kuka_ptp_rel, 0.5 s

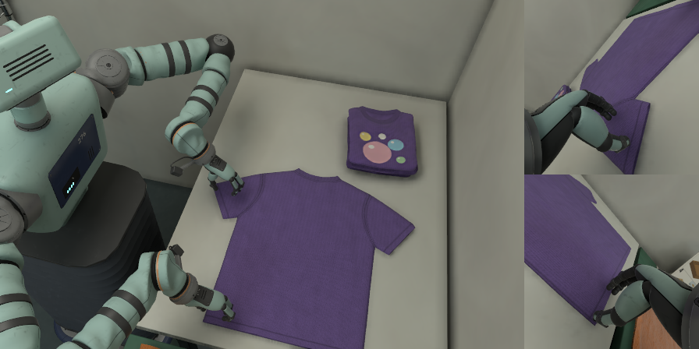R joints 72 67 -75 127 65 -87 112, 474 -176 40, 0 0 -100, 100 0 0, 40, tips 13 12 105, 18 64 105, 4 65 105. L joints 72 63 -76 142 70 -107 131, 397 147 50, 0 0 -100, -100 0 0, 39, tips 13 -13 104, 18 -64 105, 4 -65 105. Torso joints 221. Base. Camera 671 -514 1018, -16 60 -79, 97 25 0

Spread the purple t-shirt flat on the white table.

R: PTP_REL {A1 -1.36, A2 -1.04, A3 -0.47, A4 -0.83, A5 -2.09, A6 0.47, A7 0.22}
R: GRIP(25.4)
R: SET_thumb({thumb_x 0.0, thumb_y 5.9, thumb_z -0.5})
R: SET_index({index_x 0.0, index_y -3.5, index_z -0.5})
R: SET_middle({middle_x 0.0, middle_y -3.0, middle_z -0.5})
L: PTP_REL {A1 -3.12, A2 -0.67, A3 -1.45, A4 -0.71, A5 -4.80, A6 1.04, A7 -0.40}
L: GRIP(23.5)
L: SET_thumb({thumb_x 0.0, thumb_y -5.4, thumb_z -0.5})
L: SET_index({index_x 0.0, index_y 4.0, index_z -0.5})
L: SET_middle({middle_x 0.1, middle_y 3.0, middle_z -0.5})
